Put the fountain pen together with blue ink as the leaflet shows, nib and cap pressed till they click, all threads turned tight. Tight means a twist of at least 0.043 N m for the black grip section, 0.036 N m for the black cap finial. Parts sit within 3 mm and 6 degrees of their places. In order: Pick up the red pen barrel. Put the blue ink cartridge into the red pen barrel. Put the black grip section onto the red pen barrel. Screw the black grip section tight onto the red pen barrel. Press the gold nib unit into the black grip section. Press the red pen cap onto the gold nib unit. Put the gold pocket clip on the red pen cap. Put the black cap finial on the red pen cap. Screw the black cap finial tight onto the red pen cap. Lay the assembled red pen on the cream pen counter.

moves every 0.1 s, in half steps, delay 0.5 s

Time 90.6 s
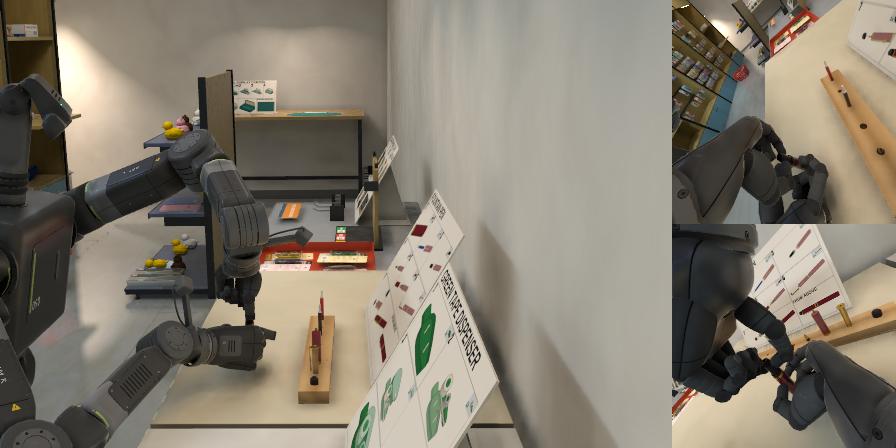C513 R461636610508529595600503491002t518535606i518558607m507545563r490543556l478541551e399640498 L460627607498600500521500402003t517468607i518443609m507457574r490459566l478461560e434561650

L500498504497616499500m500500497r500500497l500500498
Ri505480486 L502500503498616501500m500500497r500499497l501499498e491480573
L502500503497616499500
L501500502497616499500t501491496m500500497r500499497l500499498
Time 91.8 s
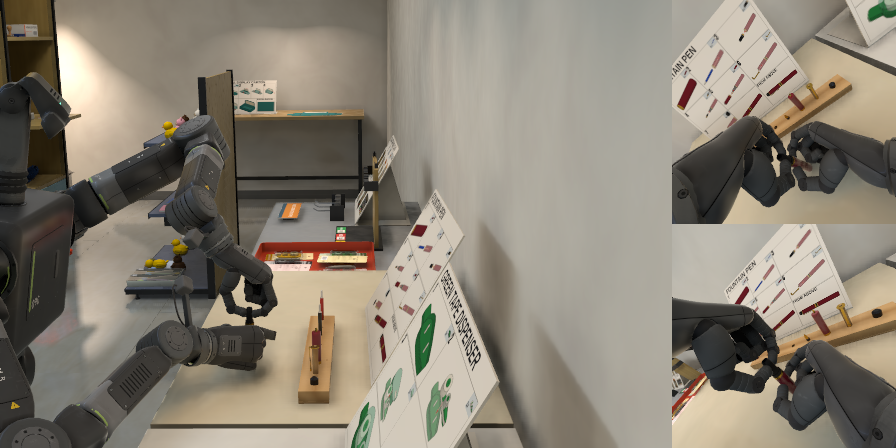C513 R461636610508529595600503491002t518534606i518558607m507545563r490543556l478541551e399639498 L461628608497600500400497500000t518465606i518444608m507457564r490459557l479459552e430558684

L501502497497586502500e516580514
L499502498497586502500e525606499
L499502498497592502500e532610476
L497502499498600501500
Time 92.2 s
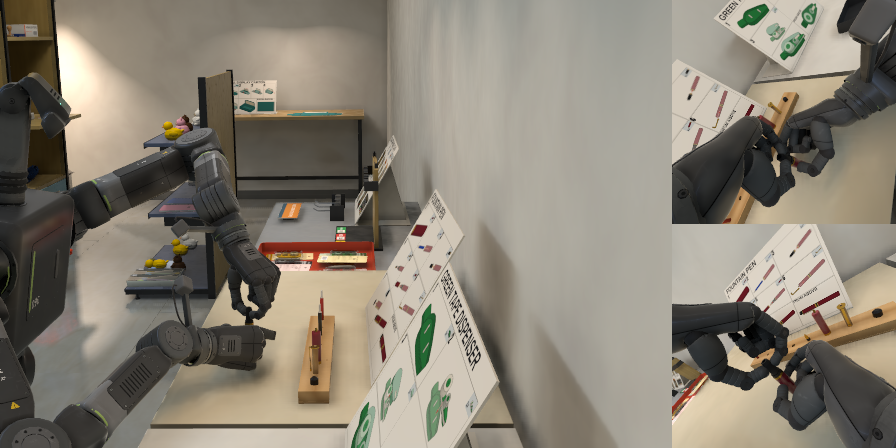C513 R461636610508529595600503491002t518534606i518558607m507545563r490543556l478541551e399640498 L461628608498600501430498571001t518465606i519444608m507455563r490457556l478458551e427565700

L496502498498598501500t499494497i501506497
L496502498499566503500t499498499i500502499
L494500499500532504500t499501500i500499500
L496500500t499502500i500499500
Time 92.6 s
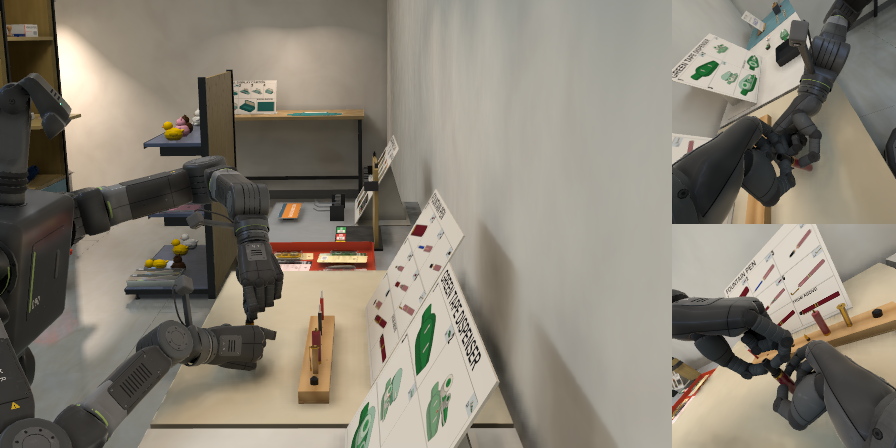C513 R461636610508529595600503491002t518534606i518558607m507545563r490543556l478541551e399640498 L462628607499600500481500598001t518465606i519444608m507455563r490457556l478458551e429580703

L497500502501488502500t499503501i500498500
L499500503503446501500t500503501i500498500
L500498504503410501500t500504501i500496500e472464554
L498496504503400501500t499502500i499496500m500501503r500501502l500501501e469440552
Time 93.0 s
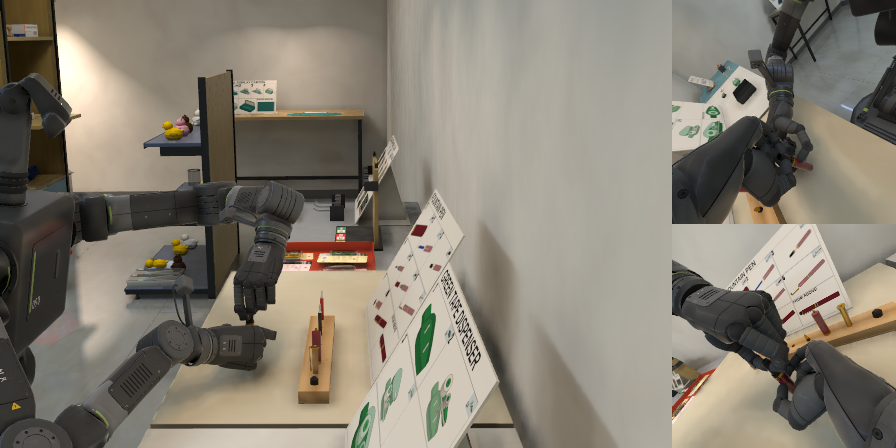C513 R461636610508529595600503491002t518534606i518558607m507545563r490543556l478541551e399640498 L462628607499600499534501594002t519466606i518443608m507455563r490457556l478458551e435591694

L497496502500404500500t499500500m500502507r501503503l501502505
L498498501500432500500m500502507r500502506l500501504
L498498501500466500500m500500506r500501504l501502504
L500498500m499500505l500501504
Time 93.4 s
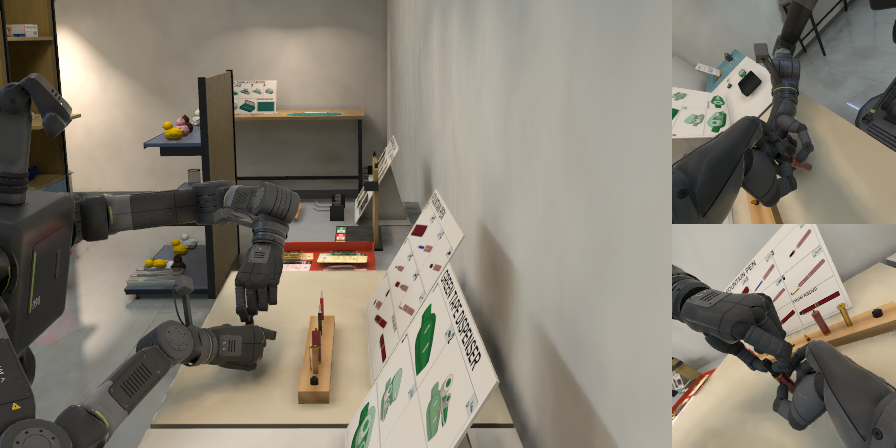C513 R461636610508529595600503491002t518534606i518558607m507545563r490543556l478541551e399640498 L462628607498600500523500597006t519469607i518441608m507455563r490457556l478458551e434591696

Lr500500502l501501504
Lr500500502
Lr500500502
Lr500500502l500500501
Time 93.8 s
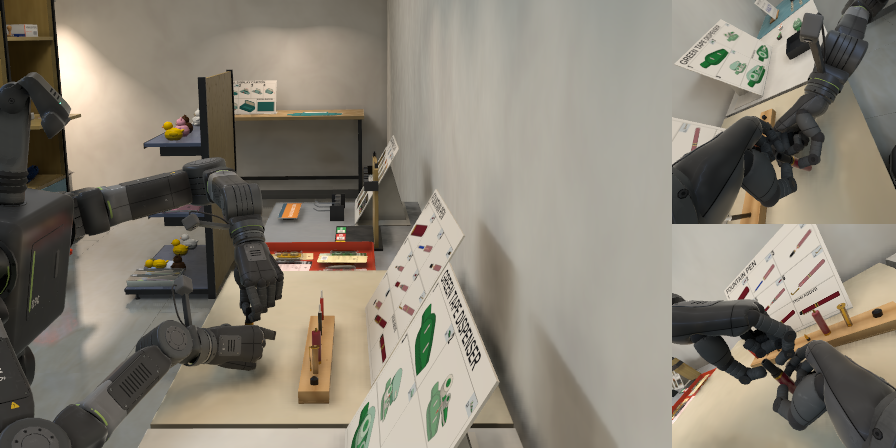C513 R461636610508529595600503491002t518534606i518558607m507545563r490543556l478541551e399640498 L462628608498600500460499591008t518470607i518437608m507457570r490460560l478460555e429581704

Lr500500502
L497500499r500500502
hold
hold
hold
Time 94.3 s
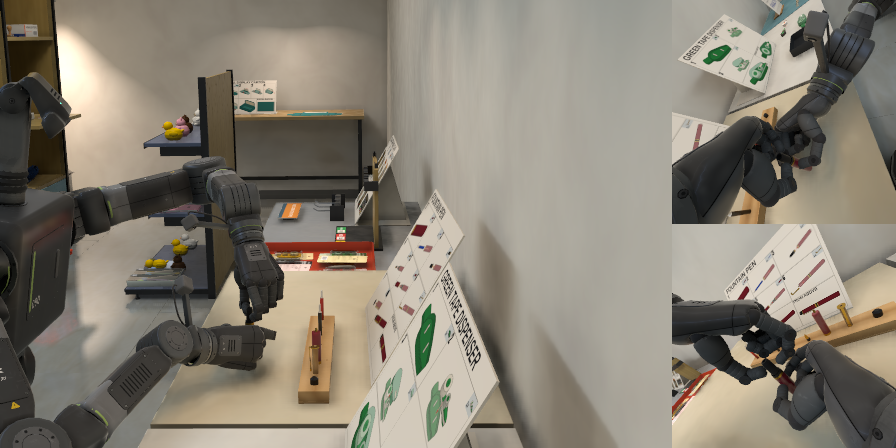C513 R461636610508529595600503491002t518534606i518558607m507545563r490543556l478541551e399640498 L462628608498600500458499591008t518470607i518437608m506457574r490460564l479461559e429580704

L498496501498496501500t500496500i501504500
L499494503496492500500t500495500i501505500
L499494503497496499500i501505500
L498496501499502498500t500502500i501506500
L497498499500506500500i500506499
L497498499500510500500t500500498i500502498
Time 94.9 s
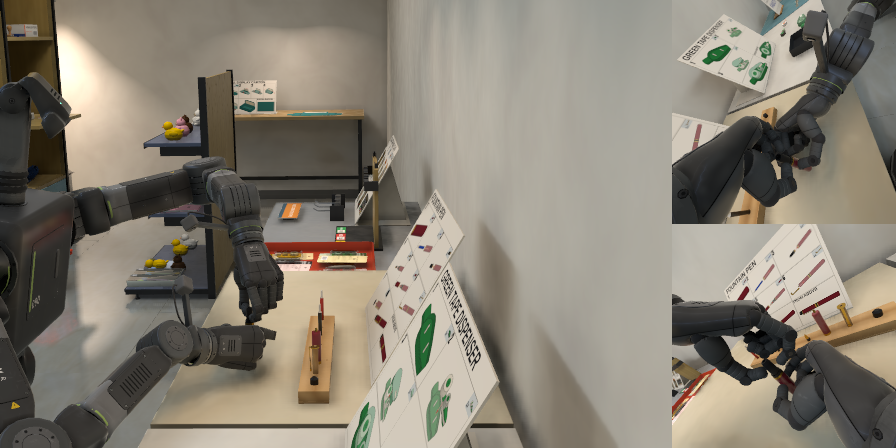C513 R461636610508529595600503491002t518534606i518558607m507545563r490543556l478541551e399640498 L461628607498600500458499591008t518470607i518437608m506457574r490460566l478461559e429580704

Rt502520490i505480485 L498500501500514500500t500494496i500504496m500500498r500500498l501499498
L500498500500522500500t500492496i501505496m501500497r500500497e504506495
L499498498499548498500t500496498i501504498l501500497
L499498498499574498500t500497499m500500497r500500497l501500497
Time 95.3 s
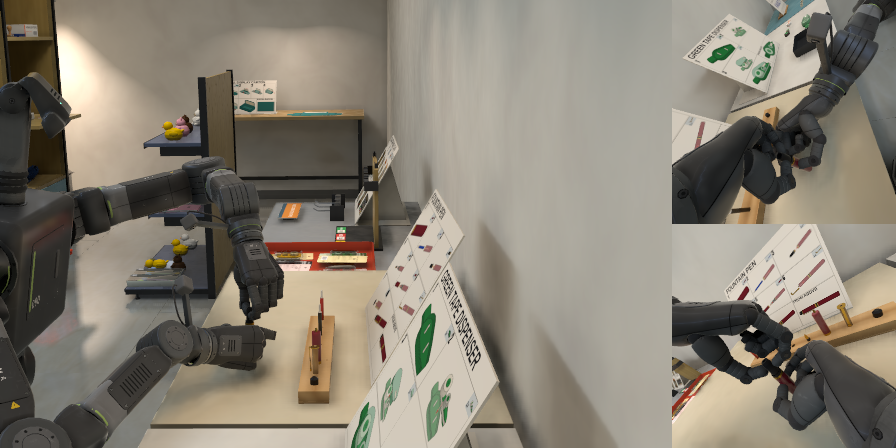C513 R461636610508529595600503491002t518534606i518558607m507545563r490543556l478541551e399639498 L462628608498600499456500590003t518467607i519442609m506457574r490460566l478461559e428580705

L497500499497590499500m500500497r500500497
L497500499497588499500m500500497r500500497l500500498
L496500498497560499500m500500497r500500497l500500498e519518462
Lt499497499i501506498m500500497l500500498
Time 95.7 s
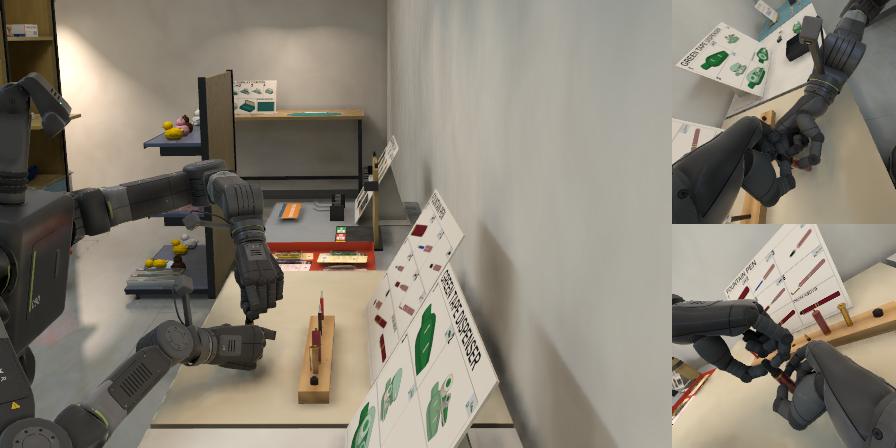C513 R461636611508529595600503491002t518534606i518558607m507545563r490543556l478541551e399640498 L461628608498600499463500593002t518467606i519444607m506457573r490460565l479461558e429582704

Lt499498499i501505498m500500497r500499497l500499498
Lm500500497l500499498
Lt499496498i501506497m500499498
L500500500500502500500t499498499i500503498m500499500
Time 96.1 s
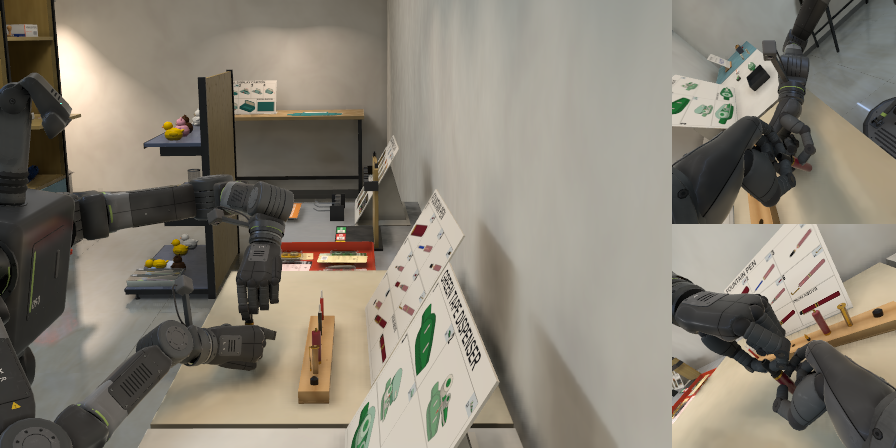C513 R461636610508529595600503491002t518534606i518558607m507545563r490543556l478541551e399640498 L461628607498600499512502599001t519466606i519443607m506457569r490460561l479460555e433590698

Rt501521488 L500498500500506500500t499500500i499500500m500500502r500501501l500501501
L498498501500508500500t500501500i500499500
Lt500502500i500498500
L498500501500478500500t500503500i500498500
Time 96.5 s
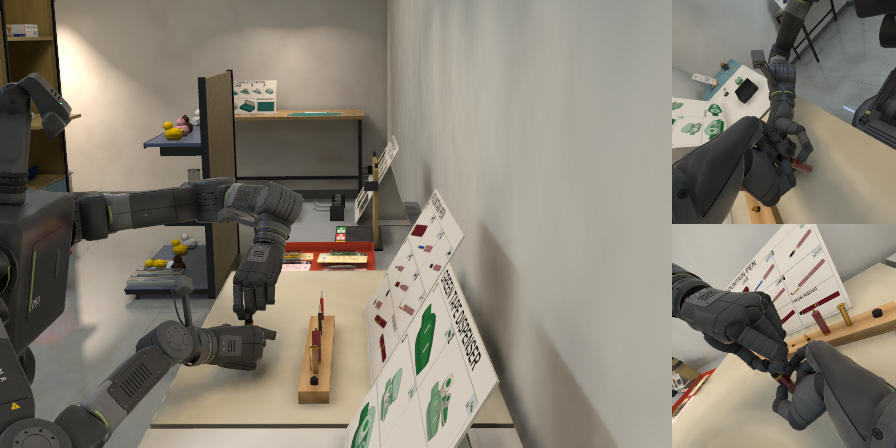C513 R461636610508529595600503491002t518534607i518558607m507545563r490543556l478541551e399640498 L461628607498600498530502595001t519466606i519444608m507457565r490459558l479460552e434590696

L499500503503436501500t500503500i500497500
L500498504503408501500t499505501i499494500m500500503r500500503l501500502e470452551
L499494506503404501500t498502500m500500506r500500504l501501503
L498496504500408500500m500500506r500501503l500500505e473430528
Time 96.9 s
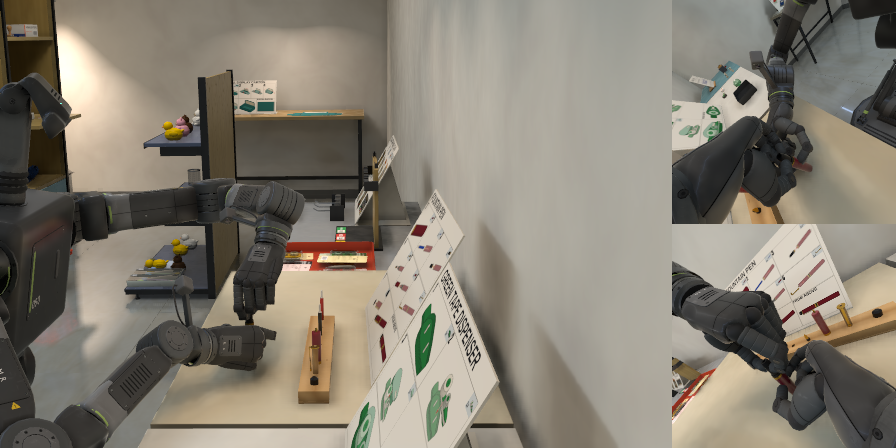C513 R461636610508529595600503491002t518534606i518558607m507545563r490543556l478541551e399640498 L461628607498600498533502595002t519466606i518442608m507456565r490460558l478460553e434590695

L498498501500410500500m500500505r500500502
L498498501501412502500r500500502l500500503
L497492499501420502500e505484485
L498474501500442500500r500500502e508500486
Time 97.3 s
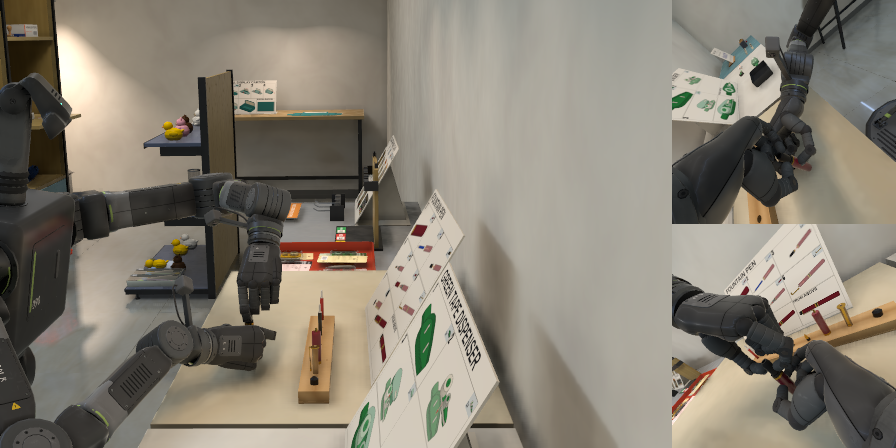C513 R461636610508529595600503491002t518534606i518558607m507545563r490543556l478541551e399640498 L461628607497600499507501600007t519470606i518440608m507456566r490460558l478460553e431586701

L506460501500464500500t500498500m500500501r500499503l500500501e506496487
L522462498502472499500t500497499i500503498m499500500r500499502e506480480
L539476495502470499500t500498500i500502500m500500501e512484469
L551490495502466499500t500497499i500504499m500500499l501500499
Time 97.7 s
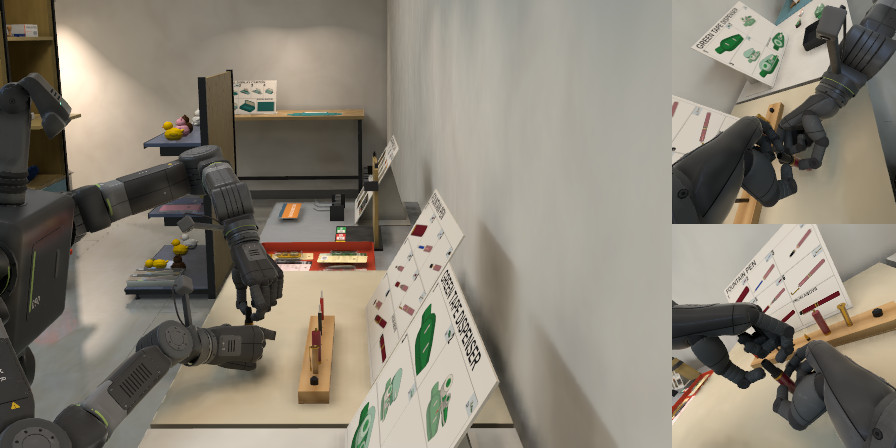C513 R461636610508529595600503491002t518534606i518558607m507545563r490543556l478541551e399640498 L461628608498600499441500581010t517471606i518435608m507457573r491461563l478461558e427573704

L558496495502464499500t501494498i501506498m500500497r499500497l501500497
L557502493502462499500t500501500i500500501m500499500r499500500l501500500
L557506493502462499500t500502501i500498501l500500501
L554514493502464499500m500500502r500500502
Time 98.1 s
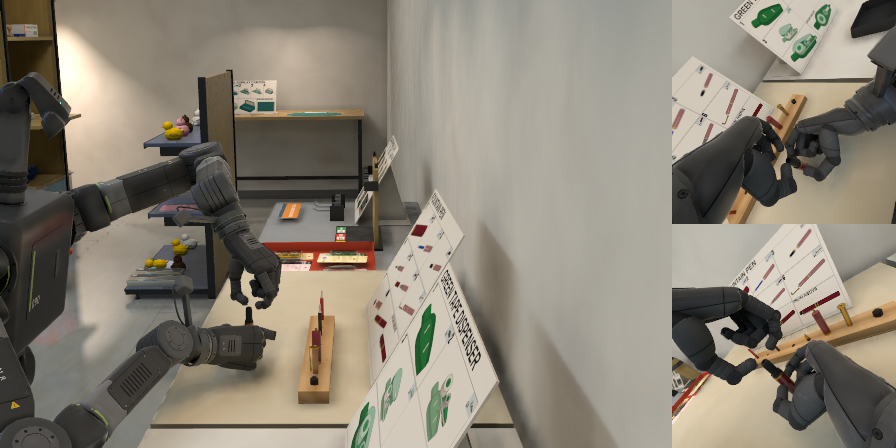C513 R461636611508529595600503491002t518534606i518558607m507545563r490543556l478541551e399640498 L463622608498600498418500558009t517470606i518436608m506457574r491460566l478461559e429572701

L551524495502468499500t500501501m500500501
L547536497501472497500e515508460
L545546496501476497500e515514463
L540552497501480497500
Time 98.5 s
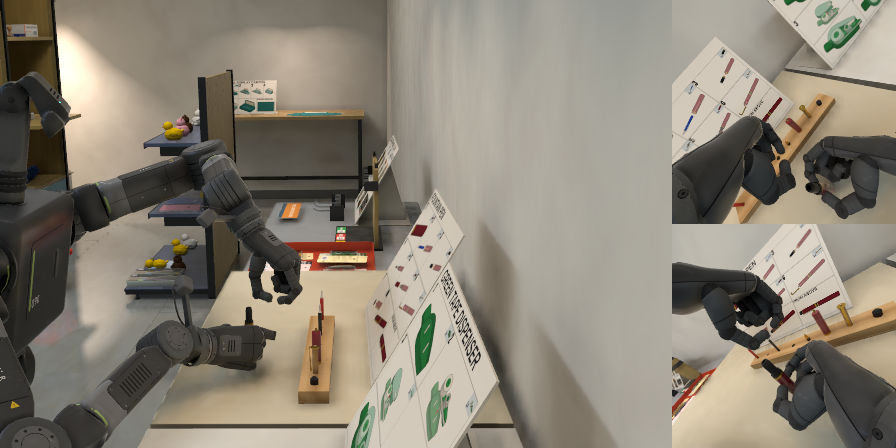C513 R461636610508529595600503491002t518534606i518558607m507545563r490543556l478541551e399639498 L474621607499600499407499536002t518466605i518440606m506457572r490460564l479461558e432570693

L531546497502484499500
L516526500502490499500
hold
L498498501
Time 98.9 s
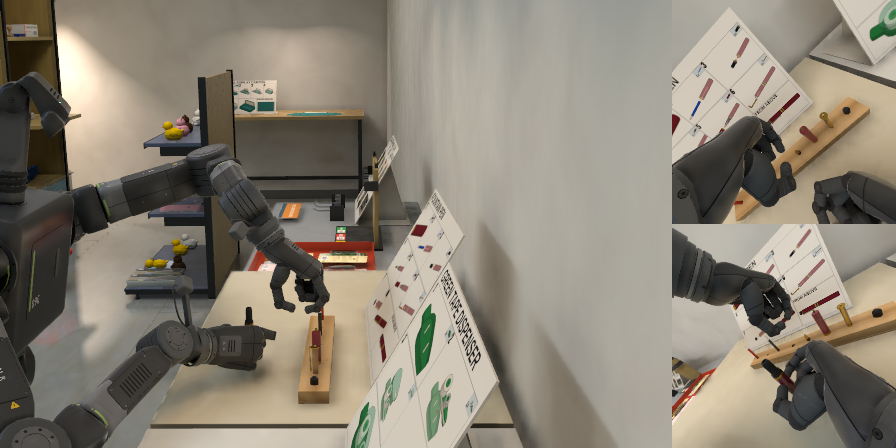C513 R461636610508529595600503491002t518534606i518558607m507545563r490543556l478541551e399639498 L485626605499600499401499514007t518469606i518437608m506456574r490460566l479461559e435572684

L498498501499500498500
hold
hold
L498508501
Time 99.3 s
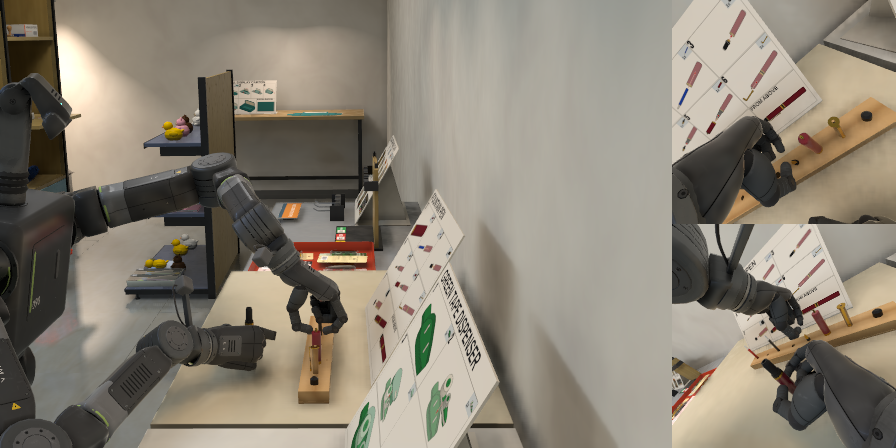C513 R461636610508529595600503491002t518534606i518558607m507545563r490543556l478541551e399640498 L492635605499600500400499503007t518469606i518437608m506456574r490460566l479461559e438576679

L499522503
L499532503
L498532501
L498524501
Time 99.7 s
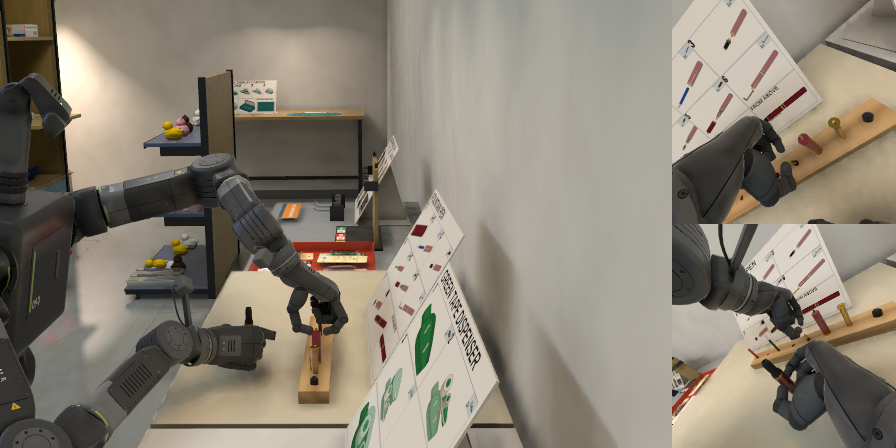C513 R461636610508529595600503491002t517534606i518558607m507545563r490543556l478541551e399640498 L492635605500600500400500502007t518469606i518437608m506456574r490460566l479461559e438576679

L498516501
L498508501
hold
hold
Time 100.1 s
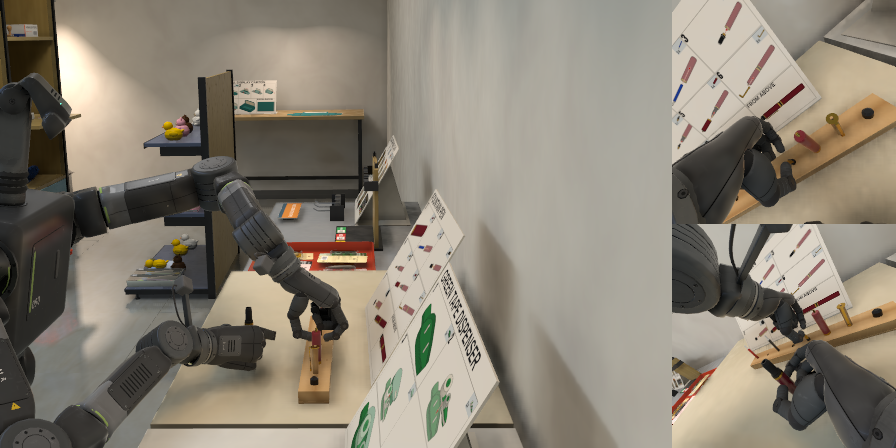C513 R461636610508529595600503491002t517534606i518558607m507545563r490543556l478541551e399640498 L492639605500600500400500502007t518469606i518437608m506456574r490460566l479461559e438578679

L498498501t500499500i500501500
Lt500495500i500505500
hold
Li501505500
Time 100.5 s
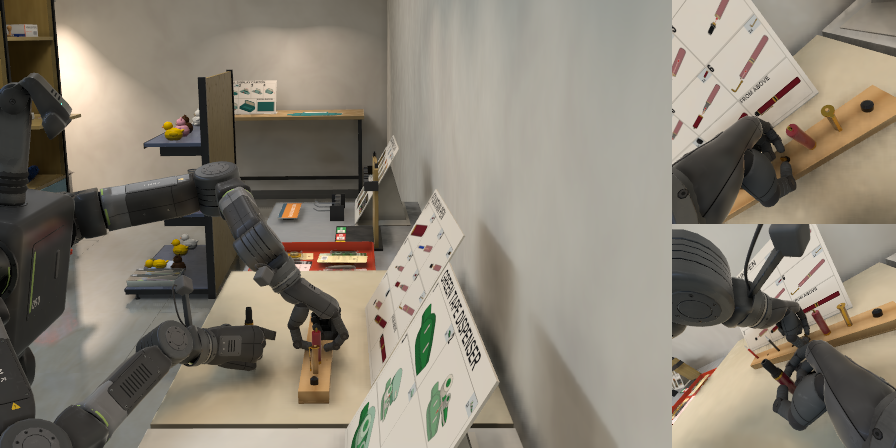C513 R461636610508529595600503491002t517534606i518558607m507545563r490543556l478541551e399640498 L492643605500600500400500502007t518469606i518437608m506456574r490460566l479461559e439581679

Li501505500
Lt500499500i501505500
Lt500499500i500505500
Lt500501499i500501499
Lt500498498i500503498m500500498r500500498l500500498
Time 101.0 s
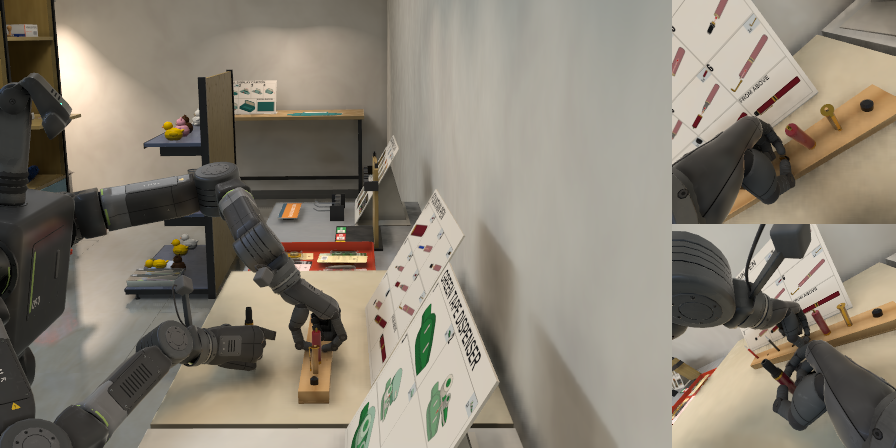C513 R461636610508529595600503491002t517534606i518558607m507545563r490543556l478541551e399640498 L492643605500600500400500502000t518464606i518441608m506456574r490460566l479461559e439581679

Ri504481487 Li501503497m500500497r500500497l501500497
Lt501496498i501504498m500500497
Lm500500497r500500497l501499497
Lm500500497r500500497
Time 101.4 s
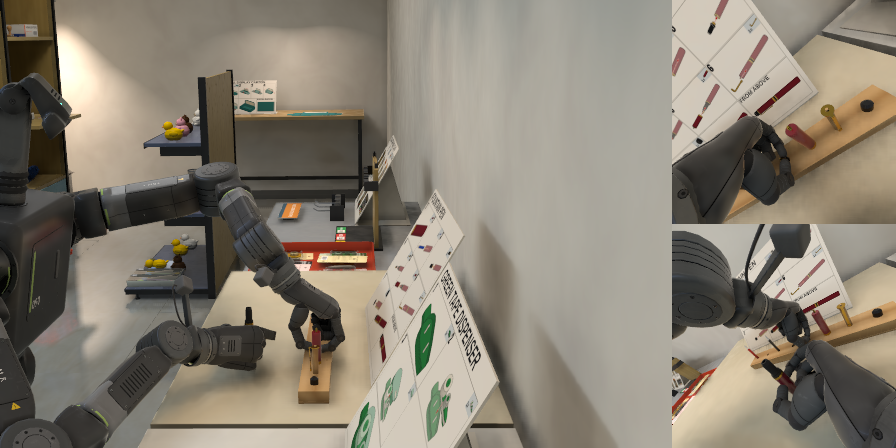C513 R461636610508529595600503491002t517534606i518558607m507545563r490543556l478541551e399640498 L492643605500600500400500502000t517464607i519446609m506456574r490460566l479461559e439581679

Lt500496498m500500497l500500498
Lm500500497r500500497l500500498
hold
L498496501m500500497r500499498l500499498
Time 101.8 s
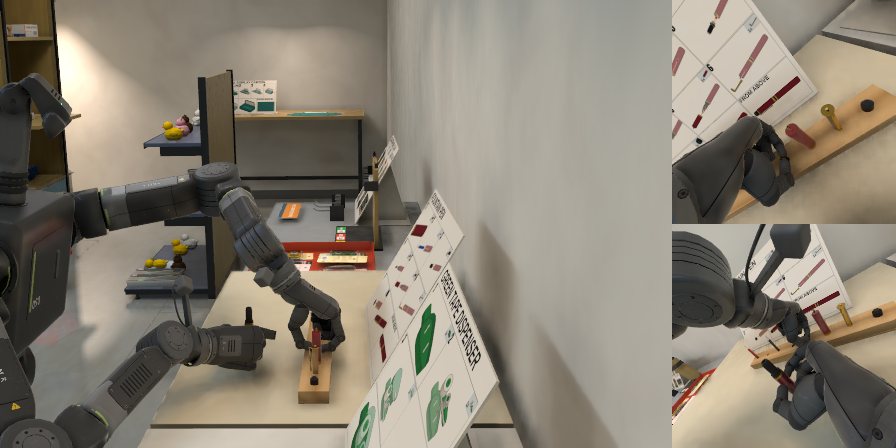C513 R461636610508529595600503491002t517534606i519558607m507545563r490543556l478541551e399640498 L492644605500600500400500502000t517465606i519445608m507456571r490460563l479461557e439581679

L498488501499504498500
L498478501499508498500
L497474502499510498500m500499499r500499499l500499499
L494470501500510500500
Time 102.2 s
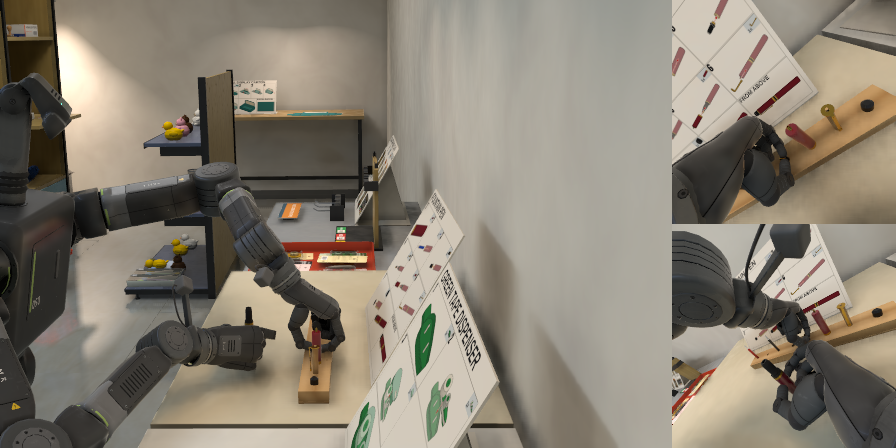C513 R461636610508529595600503491002t517534606i519558607m507545563r490543556l478541551e399640498 L492643605500600500400500502000t518464606i519445608m507456568r490460560l479460554e439581679

L488460503499516498500e491476520
L480444503499522498500
L474432504498528497500
L468428505497530499500
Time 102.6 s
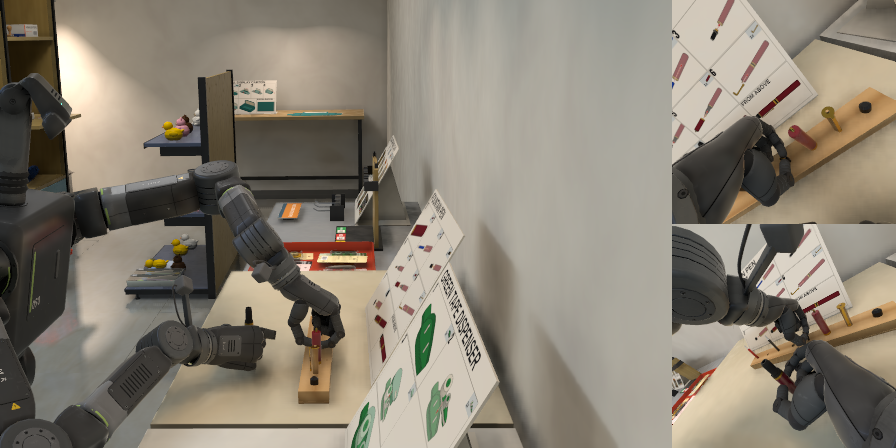C513 R461636610508529595600503491002t517534606i519558607m507545563r490543556l478541551e399640498 L492641605501600500400501506000t517464606i519445608m507456565r490459558l478459552e438580679

L464428506496534498500
L459436506498534497500
L459454506498534497500e479482539
L463472504499534498500
